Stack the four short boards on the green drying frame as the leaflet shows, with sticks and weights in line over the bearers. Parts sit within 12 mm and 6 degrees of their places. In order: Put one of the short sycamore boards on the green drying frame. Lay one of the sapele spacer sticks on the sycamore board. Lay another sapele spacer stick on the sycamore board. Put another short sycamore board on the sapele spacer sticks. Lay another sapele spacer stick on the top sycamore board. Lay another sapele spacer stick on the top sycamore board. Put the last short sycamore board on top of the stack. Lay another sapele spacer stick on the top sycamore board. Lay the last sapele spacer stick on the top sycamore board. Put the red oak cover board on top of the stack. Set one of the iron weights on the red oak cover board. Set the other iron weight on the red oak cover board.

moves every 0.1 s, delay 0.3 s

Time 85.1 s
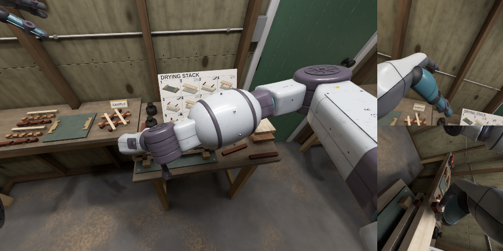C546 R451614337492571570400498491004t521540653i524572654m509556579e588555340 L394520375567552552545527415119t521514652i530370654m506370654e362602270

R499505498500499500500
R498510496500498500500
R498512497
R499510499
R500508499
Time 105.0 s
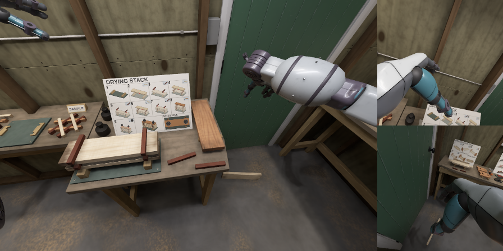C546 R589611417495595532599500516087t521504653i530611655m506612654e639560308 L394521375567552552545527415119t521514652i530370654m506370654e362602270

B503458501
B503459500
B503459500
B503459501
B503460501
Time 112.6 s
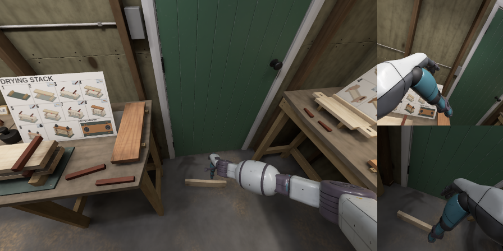C546 R538735372490599501503499600119t521486652i530630654m506630655e619620282 L380506311567553552545526415119t521514652i530370654m506370654e345596231

R500519501e499531489 L500519500e496518495
R499520500e498531490 L500520500e497518495
R499521501e497531490 L500521500e498520495
R499520501e497530490 L500520500e498519496
R500520500e497529490 L500520499e498519496
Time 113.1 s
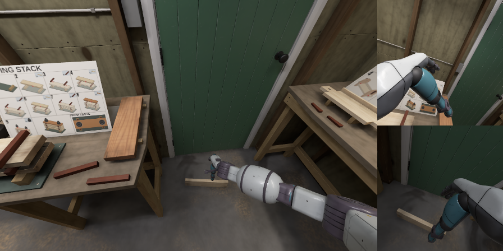C546 R538733369490599502503499600119t521486652i530630654m506630655e619624273 L380504307567553552545526415119t521514652i530370654m506370654e344594224

R500520501e496529490 L500520499e499520496
R500520501e496528491 L500519500e499519496
R500520500e496527491 L500519500e498518496
R500521500e495529490 L500520500e499520496
R500521501e494530489 L500521500e500521496
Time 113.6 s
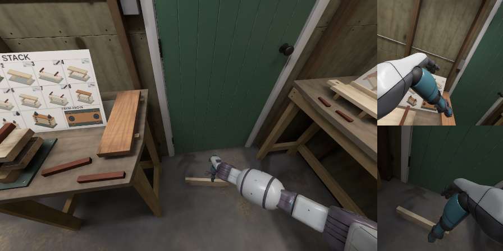C546 R538732366490599502503499600119t521486652i530630654m506630655e617628265 L381504304567553552545526415119t521514652i530370654m506370654e343592219

R499520501e494529489 L500521500e499520496
R500519501e494529489 L500520500e499519496
R499519501e492531487 L500519499e499519496
R499518501e492531486 L500517499e498517495
R500514500e493530486 L500513499501500500500e496513496
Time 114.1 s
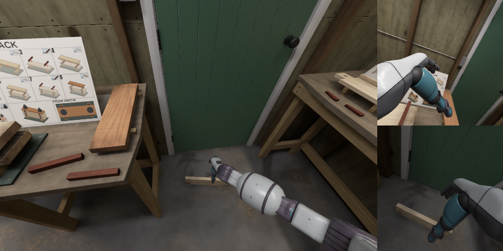C546 R539732364490599502503498600119t521486652i530630654m506630655e615632258 L381504301567553552545526415119t521514652i530370654m506370654e343592214

R500507502501500500500e492523486 L500508499e497508496
Re491514488 L500503499e498503496
R500500501
hold
hold
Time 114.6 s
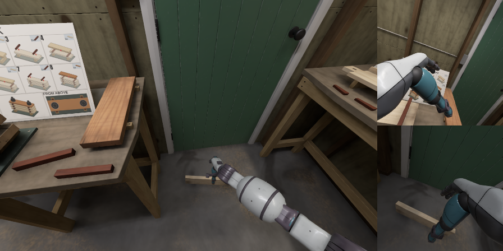C546 R539729363490599503503498600119t521486652i530630654m506630655e611637249 L381501299567553552545527415119t521514652i530370654m506370654e342589210

hold
hold
hold
R500504499e495507494 L500503501
R500511498e487519485 L500510501e499507496
R499519497e481531480 L500518501e499514493
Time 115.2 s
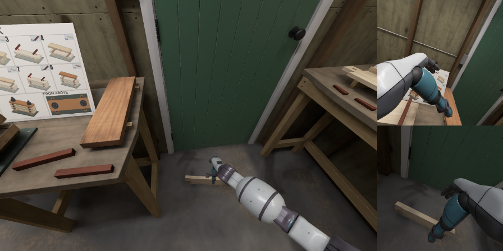C546 R539729363490599503504498600119t521486652i530630654m506630655e610637249 L381501299567553552545527415119t521514652i530370654m506370654e342589210

R500525498500500500500e478536481 L499524501e500521494
R500530499e476537483 L499529502499500499500e502527496
R500527500500500500500e481533487 L500527502e501525498
R499523500e485530490 L500523501500500500500e500522500
R500519501e488528491 L500519499e498519500
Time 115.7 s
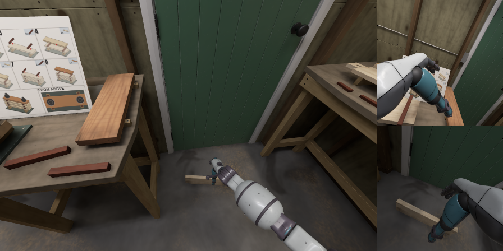C546 R539731360490599502503498600119t521486652i530630654m506630655e601645238 L381502297567553552545527415119t521514652i530370654m506370654e342590206

R500521500e487529491 L500520499e499520500
R499520500e486529491 L500520500e498520501
R499518501e485530490 L500519499e498519501
R500513502e486529490 L500514498e495515501
R500505502501500500500e486521491 L500506498e496507500
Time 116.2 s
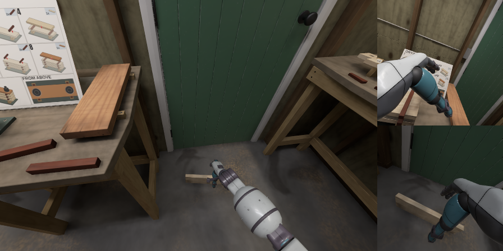C546 R540730356489599502503498600119t521486652i530630654m506630655e594648230 L382502294567553552545526415119t521514652i530370654m506370654e342589202

Re490509494
hold
hold
hold
hold
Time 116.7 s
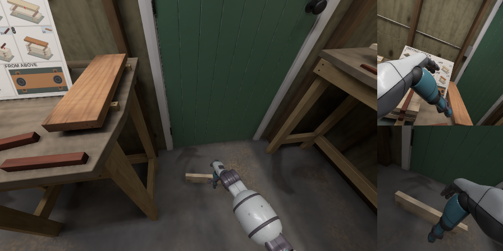C546 R540726354489599503503497600119t521486652i530630654m506630655e589648224 L382498290567553552545526415119t521514652i530370654m506370654e341584199

hold
hold
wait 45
R497515502500501500500
R495531504500502500500
R495540503
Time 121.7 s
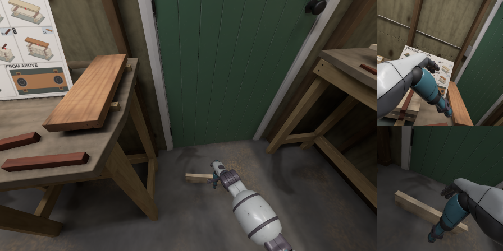C546 R540726354490599503503497600119t521486652i530630654m506630655e589648224 L382498290567553552545526415119t521514652i530370654m506370654e341585199

R499541502 L500500500
R500540499
R501536499
R500527497
R500519494
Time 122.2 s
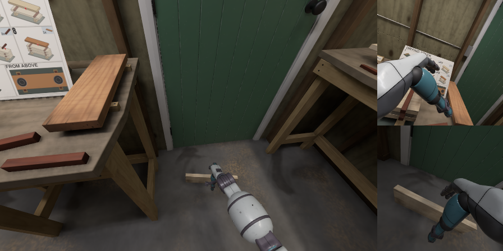C546 R538744355489599503505498600119t521486652i530630654m506630655e581650228 L382498290567553552545526415119t521514652i530370654m506370654e341585199

R500511491
R499506488
R499502486
R499501486
R499500487
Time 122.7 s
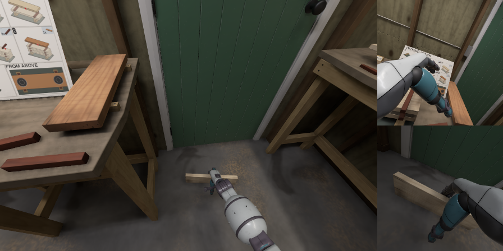C546 R538755353490599503505497600119t521486652i530630653m506630655e577651228 L382498290567553552545526415119t521514652i530370654m506370654e341585199

R499500487
R500500488
R500500490
R499500494
hold
